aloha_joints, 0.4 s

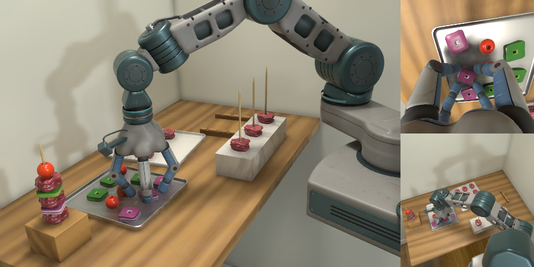R joints 20 -83 45 75 0 60 98, 432 367 29, 0 0 -100, 82 -57 0, 46, tips 0 -32 158, 32 0 157, 0 32 158, -32 0 157. Torso joints 512. Base. Camera -252 828 507, 68 -62 -40, -69 -72 -5
[0.355, -1.453, 0.792, 1.308, -0.001, 1.044, 1.705, 0.28, 0.000, -0.032, 0.158, 0.032, 0.000, 0.157, 0.000, 0.032, 0.158, -0.032, 0.000, 0.157, 0.512, 0.000, 0.000, 0.000]

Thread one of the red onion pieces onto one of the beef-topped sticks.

[0.356, -1.455, 0.799, 1.312, -0.001, 1.030, 1.705, 0.26, 0.000, -0.029, 0.158, 0.030, 0.000, 0.157, 0.000, 0.029, 0.158, -0.030, 0.000, 0.157, 0.512, 0.000, 0.000, -0.001]
